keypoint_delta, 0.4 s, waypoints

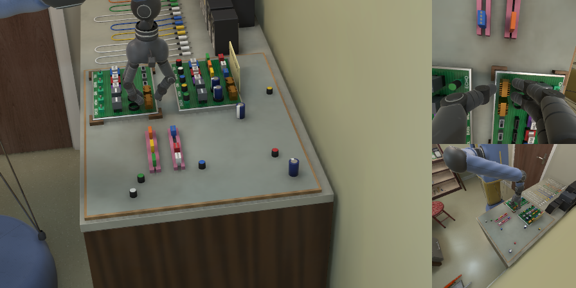R -212 1046 1667, -6 100 0, -98 -6 -17, 28, tips 0 -26 176, 15 25 178, -15 25 178. Base. Camera 1112, -2 59 81, 100 3 0

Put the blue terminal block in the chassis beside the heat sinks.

R523481461504501500496500498t500499501i500500500m500500500 B500501500
